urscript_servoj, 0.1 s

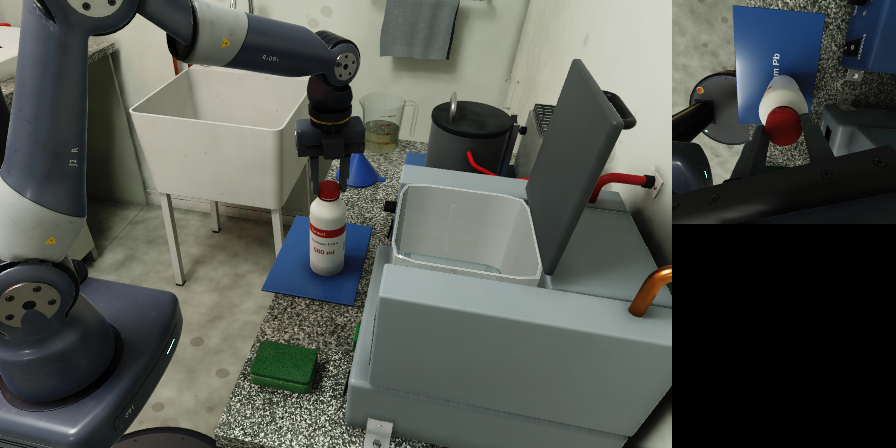R joints -47 31 77 0 71 116, 380 349 199, 1 2 -100, 93 36 1, 39. Torso joints 570. Camera 523 -347 646, -14 79 -60, 98 20 3
servoj([-0.8247, 0.5357, 1.3455, 0.0050, 1.2441, 2.0245])
rq_move(166)
set_torso([0.570])

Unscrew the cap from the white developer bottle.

servoj([-0.8259, 0.5498, 1.3647, 0.0049, 1.2189, 1.5282])
rq_move(189)
set_torso([0.568])
